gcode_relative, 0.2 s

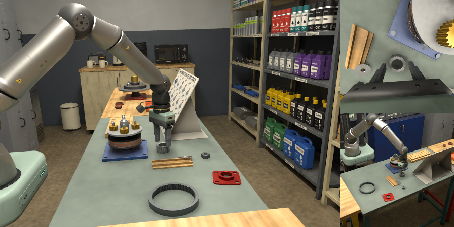R 544 274 862, 0 0 -100, -50 86 0, 63. Base. Camera 474 -727 1247, 10 96 -26, 99 -11 -3

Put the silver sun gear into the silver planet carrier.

G91 G1 X0.0 Y0.1 Z-11.1
